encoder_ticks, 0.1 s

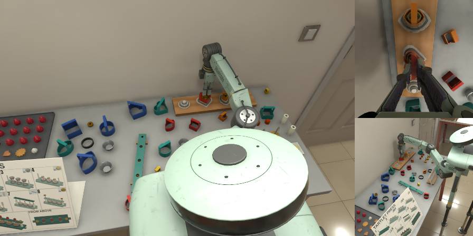R joints 49 103 -81 60 96 -104 -76, 831 -195 106, 1 0 -100, -100 1 -1, 12. Torso joints 618. Base. Camera -55 132 969, 64 -13 -76, -18 -98 1
2604,3215,1129,2735,3145,867,1180,12,618,0,0,2048

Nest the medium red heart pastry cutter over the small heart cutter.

2608,3212,1121,2742,3148,877,1183,10,618,0,0,2048
